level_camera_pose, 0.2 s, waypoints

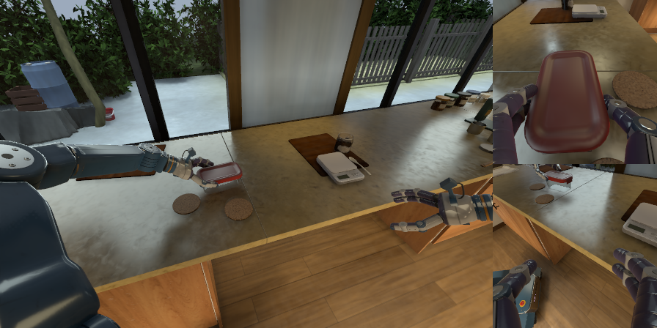R 422 453 379, -70 57 43, 53 0 85, 105, tips 0 -62 145, 12 60 146, -12 60 146. L -136 498 590, 76 58 30, 30 9 -95, 88, tips 0 45 147, 12 -58 146, -12 -63 145. Camera 568, 0 60 80, 100 1 0
R606613345430557543553500585105t500500500i500500500m500500500 L466625397576558530530509405088t500500500i500500500m500500500

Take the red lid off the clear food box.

R606613345431557544553500585105t500500499 L463624398574558534535509407073t500477497m500532501
